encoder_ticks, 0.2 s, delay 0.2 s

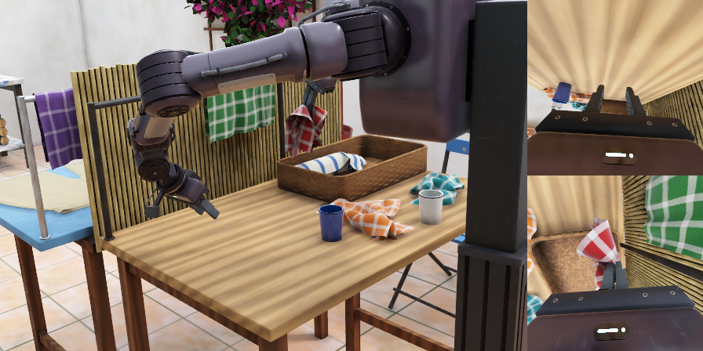R joints 120 60 -125 105 -62 -7 -130, 567 -320 257, 42 -5 -90, 90 -12 43, 2. L joints 80 47 -109 79 -39 34 37, 527 147 92, -4 -67 -74, 100 -5 -1, 39. Torso joints 793. Camera -448 1068 583, 62 -72 -29, -77 -64 -5
3419,2728,631,3242,1342,1968,568,2,2961,2579,802,2949,1607,2430,2475,39,793

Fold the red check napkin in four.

3376,2792,658,3206,1350,1959,473,0,2960,2578,802,2948,1608,2430,2474,39,793
